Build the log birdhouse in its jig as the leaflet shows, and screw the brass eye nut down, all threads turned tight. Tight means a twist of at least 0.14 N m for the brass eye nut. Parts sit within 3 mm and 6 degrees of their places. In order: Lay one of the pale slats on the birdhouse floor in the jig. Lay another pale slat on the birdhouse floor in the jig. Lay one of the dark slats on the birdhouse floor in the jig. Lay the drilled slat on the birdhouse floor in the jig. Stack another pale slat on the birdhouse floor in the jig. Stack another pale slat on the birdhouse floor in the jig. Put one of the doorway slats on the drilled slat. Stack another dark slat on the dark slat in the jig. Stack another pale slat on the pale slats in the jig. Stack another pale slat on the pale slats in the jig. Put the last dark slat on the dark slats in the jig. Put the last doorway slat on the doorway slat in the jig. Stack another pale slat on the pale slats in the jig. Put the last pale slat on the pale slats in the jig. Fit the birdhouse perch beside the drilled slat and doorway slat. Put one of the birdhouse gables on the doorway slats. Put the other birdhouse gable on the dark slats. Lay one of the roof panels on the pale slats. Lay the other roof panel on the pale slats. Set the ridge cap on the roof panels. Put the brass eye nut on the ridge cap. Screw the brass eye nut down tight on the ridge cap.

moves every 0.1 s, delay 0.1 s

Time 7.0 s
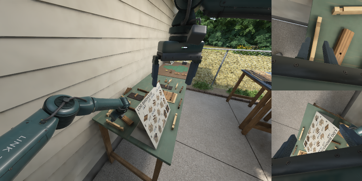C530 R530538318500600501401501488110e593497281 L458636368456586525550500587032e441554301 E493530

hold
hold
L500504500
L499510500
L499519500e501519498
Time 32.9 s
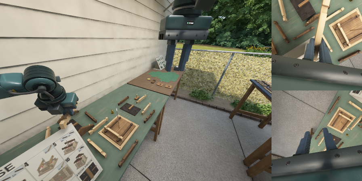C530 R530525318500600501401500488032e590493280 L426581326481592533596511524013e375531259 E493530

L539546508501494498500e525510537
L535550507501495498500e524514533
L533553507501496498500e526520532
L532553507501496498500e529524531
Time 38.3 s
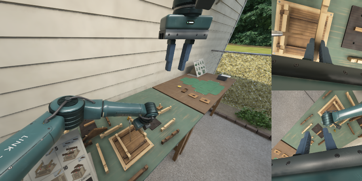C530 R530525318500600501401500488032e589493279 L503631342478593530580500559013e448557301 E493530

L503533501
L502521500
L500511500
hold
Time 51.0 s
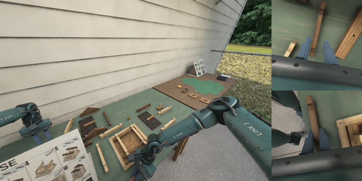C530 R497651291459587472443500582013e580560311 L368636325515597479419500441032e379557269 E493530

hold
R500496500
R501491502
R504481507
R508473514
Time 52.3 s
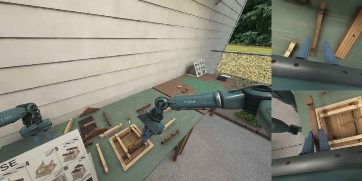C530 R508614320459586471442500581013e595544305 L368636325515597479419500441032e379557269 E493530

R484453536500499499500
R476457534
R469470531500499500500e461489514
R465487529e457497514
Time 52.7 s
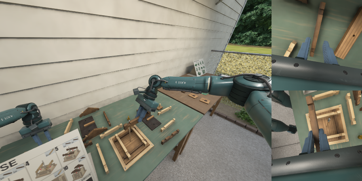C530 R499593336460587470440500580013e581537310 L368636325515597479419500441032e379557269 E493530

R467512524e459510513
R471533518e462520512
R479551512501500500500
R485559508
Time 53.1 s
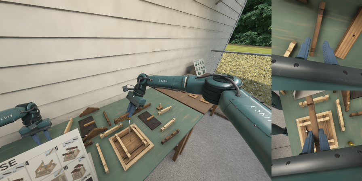C530 R487601344460586469440501580013e568540314 L368636325515597479419499441032e379557269 E493530

R489563506
R491561505
R493554504
R495544502
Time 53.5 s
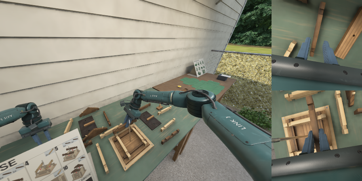C530 R482629347460586469440500580013e556559315 L368636325515597479419499441032e379557269 E493530

R497529501
R499516501
hold
hold
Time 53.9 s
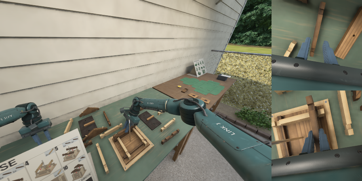C530 R481637347460587470440500580013e553564314 L368636325515597479419500441032e379557269 E493530

R500500500
hold
R500500500
R500496500500499499500
R501493501501499498500
R501493501501500498500
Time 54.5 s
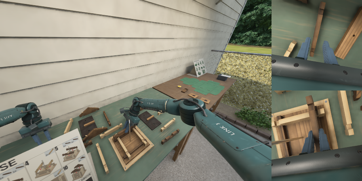C530 R481637347461587470440500580013e552564314 L368636325515597479419499441032e379557269 E493530

R501495501501500498500
R501498501
R500501501500499499500
hold
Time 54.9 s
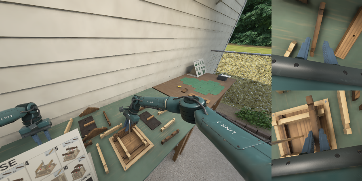C530 R482635348463588471439501580013e552562314 L368636325515597479419500441032e379557269 E493530

hold
hold
R499503502499501502500
R498507503498501503500
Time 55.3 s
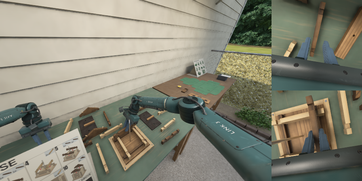C530 R482635348463588471439501579013e551563314 L368636325515597479419500441032e379557269 E493530

R498510502498500503500
R499509501
R500505500
hold
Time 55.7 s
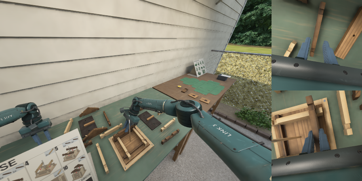C530 R481639349460586469439501579013e549566313 L368636325515597479419500441032e379557269 E493530

hold
R500503500
R500506500
R501506499
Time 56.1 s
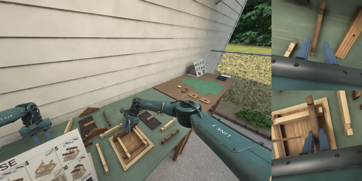C530 R481640349460586469439501579013e549567313 L368636325515597479419500441032e379557269 E493530

hold
hold
R500500500
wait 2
R500502500
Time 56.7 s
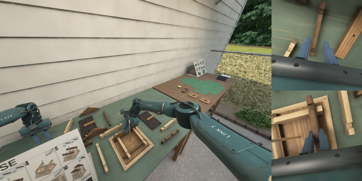C530 R481641349460586469439501579013e549567313 L368636325515597479419500441032e379557269 E493530

R500503500
R500503500
R499503500
hold
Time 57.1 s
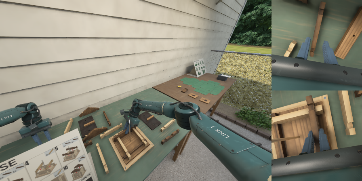C530 R481642349460586469439501579013e549568313 L368636325515597479419500441032e379557269 E493530

hold
hold
Le501495501
hold
L501500501e503490504
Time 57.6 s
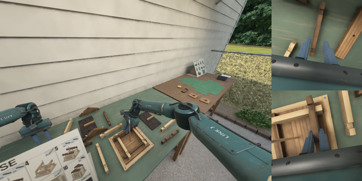C530 R481642349460586469439501579013e548569313 L368636325515597479419499441032e379557269 E493530

Le504488506
Le504488505
Le504490506
Le505489506
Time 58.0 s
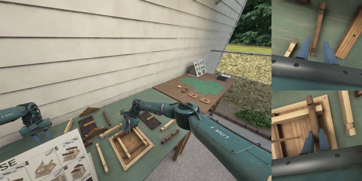C530 R481642349460586469439501579013e548568313 L368636325515597479419499441032e380552271 E493530

hold
hold
hold
R500500500500500500519
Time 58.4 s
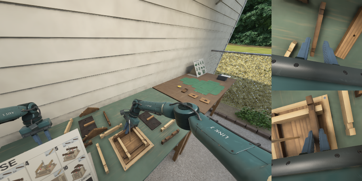C530 R481642349460586469439501579013e548569313 L368636325515597479419499441032e381550273 E493530

hold
hold
hold
L500501500
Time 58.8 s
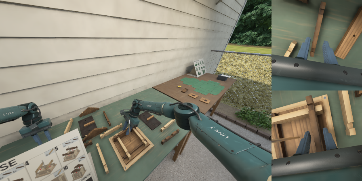C530 R481642349460586469439501579032e548569313 L368636325515597479419499441032e381550273 E493530

R500497500 L500505501
R500493500 L499512502
R500487500 L499520503
R500483500 L499526503e508525505
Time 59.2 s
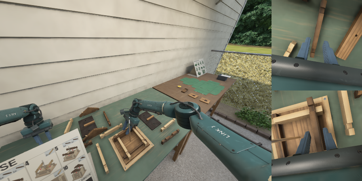C530 R481641349460586469439501579032e549568313 L368640326515597479419499441032e382552274 E493530

R500482501e505485504 L500528502501501500500e508527504
R500483501 L499526500e508523504
R499487500 L500518500e506517503
R500493499 L500511499
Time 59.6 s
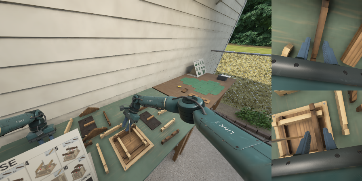C530 R481633349460586469439501579032e551561314 L368651326515597479419500441032e386564277 E493530

L500505500
hold
hold
hold
R500500500
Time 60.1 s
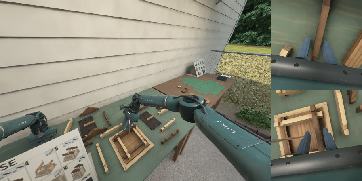C530 R481632349460586469439501579032e552561314 L368652326515597479419500441032e387565277 E493530

hold
L499499500
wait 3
L500500501500499500468
hold
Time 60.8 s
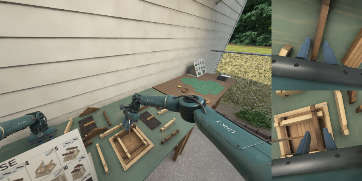C530 R481632349460586469439501579032e552561314 L367652326515597479419500441032e387565277 E493530

hold
hold
hold
hold
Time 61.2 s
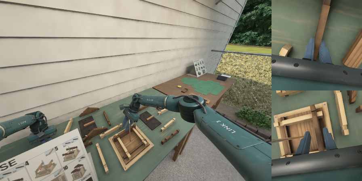C530 R481632349460586469439501579032e552561314 L367652327515597479419500441013e387565277 E493530

R501499500500501500500 L500499499
R503498501500504500500 L500497499500501500500
R507496503500509500500 L501491500
R513495505500516500500 L505482500500499500500
R519494507500523500500 L510474499500496500500
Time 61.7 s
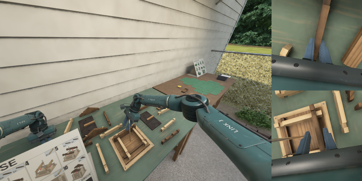C530 R482631349459586471444501583032e555560315 L368651327515597479419500441013e386563276 E493530

R524494509500530500500 L519466498500493499500
R528495511500535500500 L529460498500490500500e480474479
R531498512500537500500 L538457498500487500500
R532500511500538500500 L544456499500484500500
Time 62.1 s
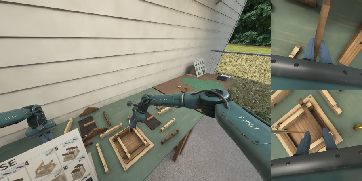C530 R493628353450587495490500599032e576550313 L377634326517597482427500432013e377549266 E493530

R532500511500538500500 L548458498499483499500
R532501511499537500500e512469494 L548461497499483499500
R529502510499533500500e500469497 L543465498499484499500
R526502509500530499500e488465499 L539468498500486499500
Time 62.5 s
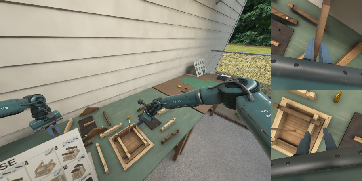C530 R505629358453586518537500593032e582541310 L394619325520597486443500418013e374542262 E493530

R524502508500528499500e483467499 L536472498500487499500
R523501506499525500500e491479498 L532474499500488499500
R522502505499524500500e507498497 L531475499499489500500
R523502506499525500500e521514496 L533473499500489500500
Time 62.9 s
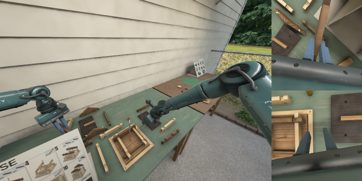C530 R517630361466587536573500568032e579530309 L411605324524597490462500408013e374536260 E493530

R528502508500531500500e532526493 L540468498500486500500
R534502509500536499500e532534492 L547465498500483499500
R537502509500538499500e526534492 L553470498500481499500
R537503508500538500500e518528493 L555478498500480499500
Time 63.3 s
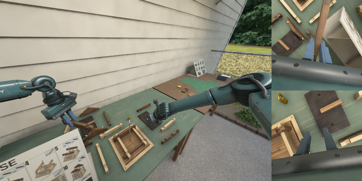C530 R528630364483587547594500535032e589539307 L426594324525597495479500402013e376531261 E493530

R537503508501538500500 L557488497499479499500
R537502507500538499500 L559497497499479499500e524481522
R536501506500538499500 L561505497500478500500
R535503504500538499500 L560511498500478500500
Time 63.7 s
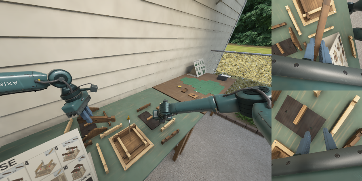C530 R546631367514587548596500473032e593548306 L454588322525597503513500401013e387520272 E493530

R533505503500536499500 L555519498500480499500
R530505503500532500500 L549528498500482499500
R523506502500525500500 L541538498500484499500e538499527
R517506502500518500500 L535546499501486499500
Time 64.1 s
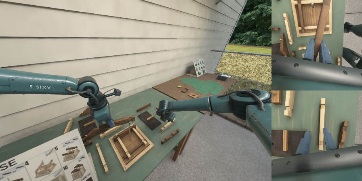C530 R559633369535587536571500430032e590551307 L476597321523597509540499408013e403518284 E493530

R509506501500510500500 L530553500501488500500
R504504501500505499500 L526556500500490500500
L522556499500492499500
R500501500500500500500 L518551500501493499500e525533518
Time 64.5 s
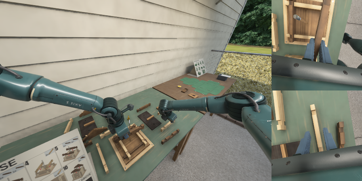C530 R563635369540586530561500420032e589553308 L489620320522597513554499416013e419526295 E493530

L513542500501494500500e515533513
L509531500500496500500
L504519500
L501511501
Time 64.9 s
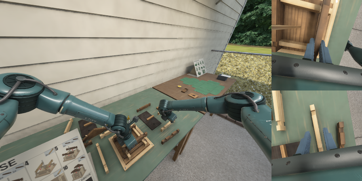C530 R563635369540587530561500421032e589553308 L494636320521597515560499420013e424537299 E493530

hold
hold
hold
L500503499500499500500
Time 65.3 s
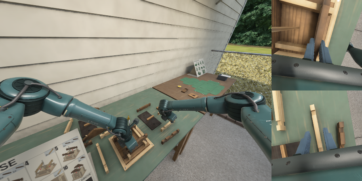C530 R563635369540587530561500421032e589553308 L494638320521597515560499420013e425538299 E493530

L499506497499498500500
L499508498
L499508500e495510500
Re498496501
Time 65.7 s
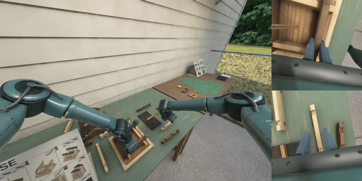C530 R562635369540587530561500421032e589553308 L494640320521597514561499421013e424540299 E493530

L500502500
hold
hold
L500502500499500499500
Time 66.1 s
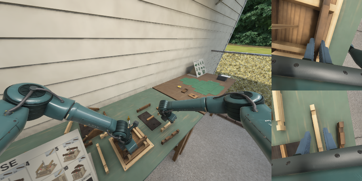C530 R562636369540587530561500421032e588553308 L494642320521597514561499421013e424542299 E493530

L500505499
L501505499
L501503499
hold
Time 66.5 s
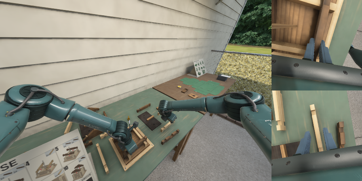C530 R563636369540587531561500421032e589553308 L494643319521597514561498421013e424543300 E493530

hold
L501501500500500501500
L501499500499500502500
hold
hold
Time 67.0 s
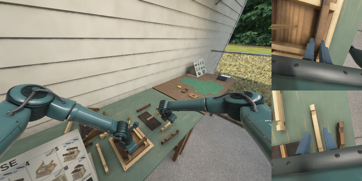C530 R563636369540587530561500421032e588553308 L494643319520597513561498421013e425543300 E493530

L500501500501500499500e495504499
L500502500502500498500e493507499
Le494507499
hold
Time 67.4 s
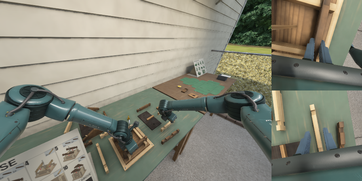C530 R563636369540587530561500421032e589553308 L494643319521597514561499421013e424544299 E493530

hold
hold
hold
L500500501501501499500
hold
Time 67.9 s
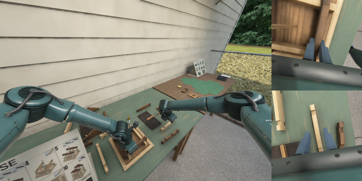C530 R563635369540587530561500421032e589552308 L494643319521597515561499421013e423544299 E493530

L499501502
hold
L499500501
L499501501
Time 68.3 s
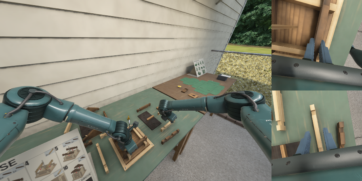C530 R563635369540587530561500421032e589552308 L494643320522596515560499420013e423544299 E493530

hold
hold
L500502500
L501504499
L501505498
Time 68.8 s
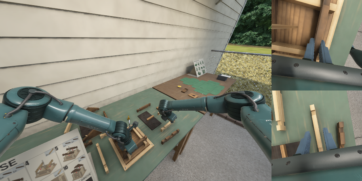C530 R563635369540587531561500421032e589552308 L494643320522596516560499420013e423545299 E493530

L501506498
L501505498499500501500
hold
hold
L501500499498500502500
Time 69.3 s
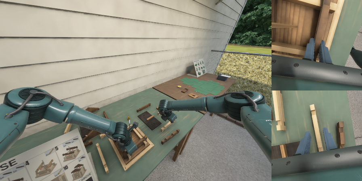C530 R563635369540586531561500421032e589552308 L494644320522596516561499421013e423545299 E493530

L500497499496500503500
L500497499
hold
L501501499
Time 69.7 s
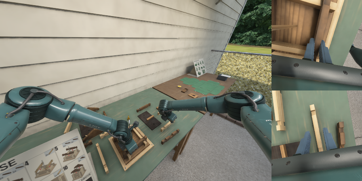C530 R562635369540587530561500421032e589552308 L494643319520597513561498421013e424545299 E493530

L501502499
L500502500
L500501500
hold
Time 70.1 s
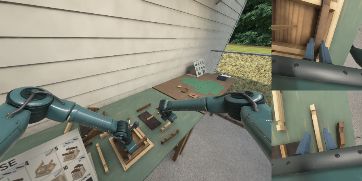C530 R563635369540587530561500421032e589552308 L494644319520597513561498421013e424545300 E493530

hold
L500501500
L500503499
L500504499
L501503499
hold
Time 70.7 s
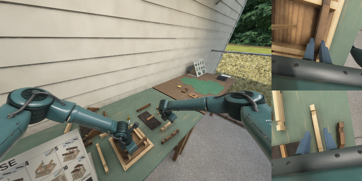C530 R563635369540587530561500421032e589552308 L494644319520597513561498421013e424546300 E493530

hold
L500500500500500500500
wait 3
L500500500500500500519
hold
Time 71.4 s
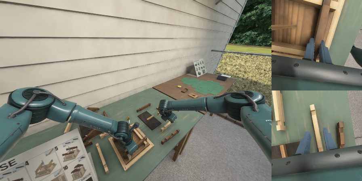C530 R563636369540587530561500421032e589552308 L494644319519597513561499420013e424546300 E493530

hold
hold
hold
hold
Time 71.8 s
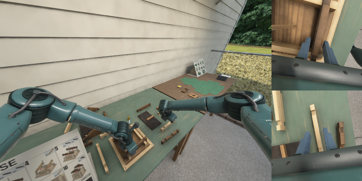C530 R563635369540587530561500421032e589552308 L494644319519597513561499420032e424546300 E493530

R500501500 L500499500
R500502501 L500496500
R501506502 L500492500
R502510503 L500487500
R502516503 L500484500
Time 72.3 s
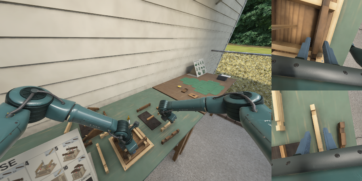C530 R563637370540587530561500421032e588553308 L494642319519597513561499421032e424544300 E493530

R502520503 L500482500
R502523503 L500483500
R501521502 L500488500
R500517500 L500494500
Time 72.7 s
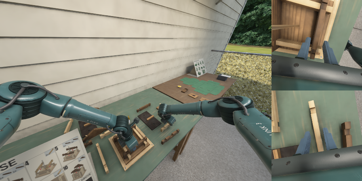C530 R564646371540587530561500421032e586558309 L494635319519597513561499421032e422540299 E493530

R500512500 L500497500
R500507500 L500499500
hold
hold
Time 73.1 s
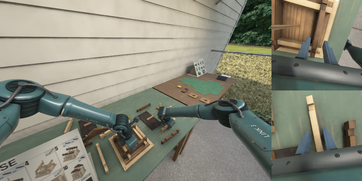C530 R564650371540587530561500421032e584562309 L494634319519597513561499421032e422539298 E493530

hold
hold
R500500500500500500468
hold
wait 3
